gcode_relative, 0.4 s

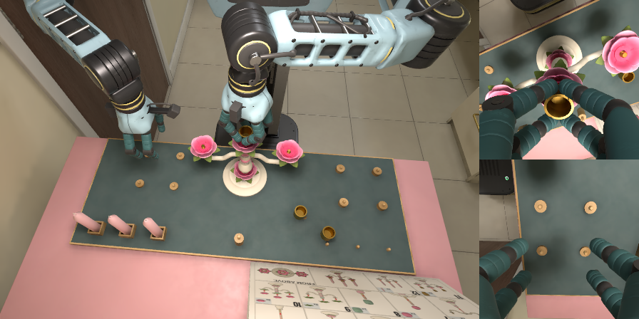R 446 -247 141, 0 0 -100, 100 4 0, 58, tips 19 -37 131, 19 37 131, -19 37 131, -19 -37 131. L 456 -26 219, 0 0 -100, 39 92 0, 0, tips 19 7 130, 19 -9 130, -19 -8 130, -19 8 130. Base. Camera 783 -6 696, -48 -5 -87, -9 100 -1

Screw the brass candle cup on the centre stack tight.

T1 G91 G1 X0.0 Y0.0 Z0.0 A0.0 B0.0 C0.0 S58.7
T2 G91 G1 X0.1 Y-0.1 Z0.2 A0.4 B0.0 C-47.8 S0.0
T2 M100 (middle) 0.0 -1.0 0.0
